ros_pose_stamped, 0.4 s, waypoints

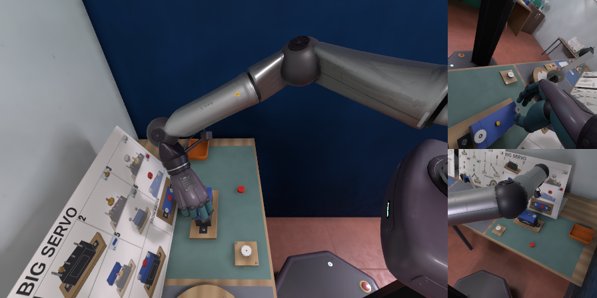R 502 192 100, -1 0 -100, -95 32 1, 23, tips 15 27 124, 24 65 125, 6 66 126, -10 40 66, -21 39 59. Base. Camera 257 384 616, 46 -57 -69, -79 -61 -3
pose: {position: {x: 0.5017, y: 0.1916, z: 0.1000}, orientation: {x: 0.581, y: -0.814, z: -0.001, w: 0.005}}
gripper: {position: 0.0231}
thumb: {thumb_x: 0.0147, thumb_y: 0.0274, thumb_z: 0.1242}
index: {index_x: 0.0241, index_y: 0.0654, index_z: 0.1255}
middle: {middle_x: 0.0065, middle_y: 0.0657, middle_z: 0.1255}
ring: {ring_x: -0.0098, ring_y: 0.0405, ring_z: 0.0658}
little: {little_x: -0.0215, little_y: 0.0388, little_z: 0.0590}
base: {forward: 0.0000, left: 0.0000, turn_left: 0.000}

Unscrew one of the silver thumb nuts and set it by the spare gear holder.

pose: {position: {x: 0.5016, y: 0.1915, z: 0.0906}, orientation: {x: 0.486, y: -0.874, z: -0.003, w: 0.001}}
gripper: {position: 0.0232}
thumb: {thumb_x: 0.0143, thumb_y: 0.0267, thumb_z: 0.1242}
index: {index_x: 0.0241, index_y: 0.0653, index_z: 0.1255}
middle: {middle_x: 0.0065, middle_y: 0.0657, middle_z: 0.1256}
little: {little_x: -0.0213, little_y: 0.0388, little_z: 0.0592}
base: {forward: -0.0001, left: 0.0000, turn_left: 0.000}
